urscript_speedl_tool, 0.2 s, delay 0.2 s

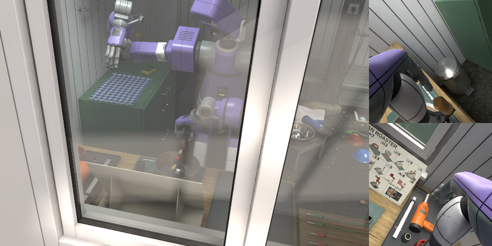R -246 611 1503, 0 100 0, -22 0 -98, 96, tips 15 -12 123, 21 106 124, 4 106 125, -13 107 122. L 41 933 1433, -4 100 1, 86 4 -50, 24, tips 15 -20 124, 15 -73 125, 7 -44 73, -10 -40 66. Base. Camera 1087, 2 51 86, 100 -5 0

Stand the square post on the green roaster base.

speedl(in_tool([0.000, 0.000, 0.000, 0.00, 0.00, 0.00]), a=5) # right
rq_move(0) # right
set_thumb([0.000, 0.000, 0.000]) # right
set_index([0.000, 0.000, 0.000]) # right
set_middle([0.000, 0.000, 0.000]) # right
set_ring([0.000, 0.000, 0.000]) # right
speedl(in_tool([0.000, -0.001, -0.020, 0.00, 0.00, 0.00]), a=5) # left
rq_move(192) # left
set_thumb([0.000, 0.000, 0.000]) # left
set_index([0.000, 0.000, 0.000]) # left
set_middle([0.000, 0.001, 0.005]) # left
set_ring([0.000, 0.000, 0.000]) # left
set_base([0.000, 0.000, 0.00])
